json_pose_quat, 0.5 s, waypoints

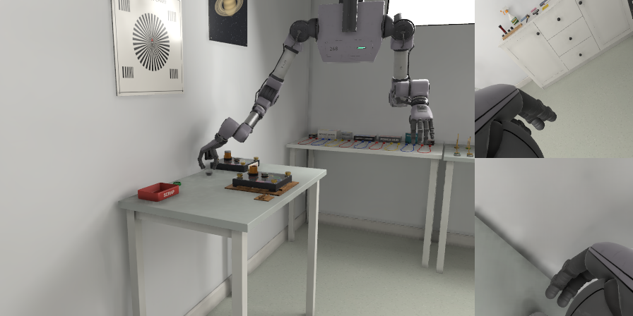R 285 -613 44, -1 -1 -100, -10 -100 1, 44, tips 15 17 124, 23 76 125, 5 77 125, -11 40 66, -27 38 59. L 310 280 215, 0 0 -100, -100 0 0, 96, tips 15 12 123, 26 -105 124, 5 -107 125, -16 -106 122, -40 -102 103. Base. Camera 1988 88 434, -93 -30 -19, -31 95 0
{"right": {"position": [0.285, -0.613, 0.044], "rotation": [0.004, 0.999, -0.048, -0.003], "gripper": 0.044, "thumb": [0.015, 0.017, 0.124], "index": [0.023, 0.076, 0.125], "middle": [0.005, 0.077, 0.125], "ring": [-0.011, 0.040, 0.066], "little": [-0.027, 0.038, 0.059]}, "left": {"position": [0.310, 0.280, 0.215], "rotation": [0.000, -0.707, 0.707, 0.000], "gripper": 0.096, "thumb": [0.015, 0.012, 0.123], "index": [0.026, -0.105, 0.124], "middle": [0.005, -0.107, 0.125], "ring": [-0.016, -0.106, 0.122], "little": [-0.040, -0.102, 0.103]}, "base": [0.000, 0.000, 0.000]}

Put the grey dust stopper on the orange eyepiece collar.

{"right": {"position": [0.283, -0.614, 0.020], "index": [0.023, 0.077, 0.126], "ring": [-0.012, 0.041, 0.066], "little": [-0.027, 0.038, 0.058]}}
